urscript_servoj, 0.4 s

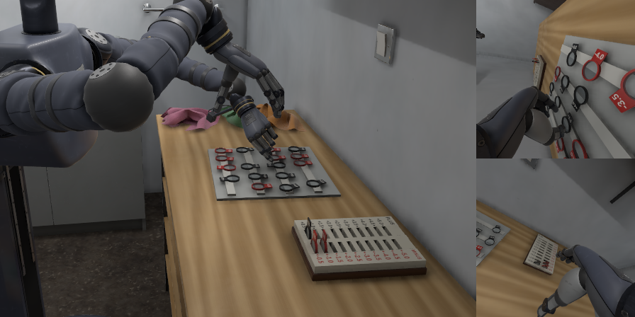R joints 106 40 -77 116 -104 97 -107, 495 -119 314, 0 0 -100, 100 0 0, 96, tips 15 -12 123, 21 106 124, 4 106 125, -13 107 122, -28 104 102. L joints 56 70 -70 104 99 -33 -80, 559 275 52, 60 1 -80, -5 100 -3, 17, tips 15 -25 124, 15 -69 126, 7 -43 74, -10 -41 66, -21 -39 60. Torso joints 640. Base. Camera 505 -1107 627, -2 92 -39, 100 4 3
servoj([1.8586, 0.7043, -1.3362, 2.0253, -1.8157, 1.6854, -1.8669]) # right
rq_move(0) # right
set_thumb([0.015, -0.012, 0.123]) # right
set_index([0.021, 0.106, 0.124]) # right
set_middle([0.004, 0.106, 0.125]) # right
set_ring([-0.013, 0.107, 0.122]) # right
set_little([-0.028, 0.104, 0.102]) # right
servoj([0.9702, 1.2159, -1.2243, 1.8099, 1.7348, -0.5678, -1.4023]) # left
rq_move(211) # left
set_thumb([0.015, -0.025, 0.124]) # left
set_index([0.015, -0.069, 0.126]) # left
set_middle([0.007, -0.043, 0.074]) # left
set_ring([-0.010, -0.041, 0.066]) # left
set_little([-0.021, -0.039, 0.060]) # left
set_torso([0.640])
set_base([0.000, 0.000, 0.0000])

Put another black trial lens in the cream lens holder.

servoj([0.9536, 1.2193, -1.2218, 1.8038, 1.7489, -0.5585, -1.4417]) # left
rq_move(210) # left
set_thumb([0.014, -0.025, 0.124]) # left
set_index([0.015, -0.068, 0.126]) # left
set_little([-0.022, -0.039, 0.059]) # left
set_base([0.000, 0.000, -0.0002])
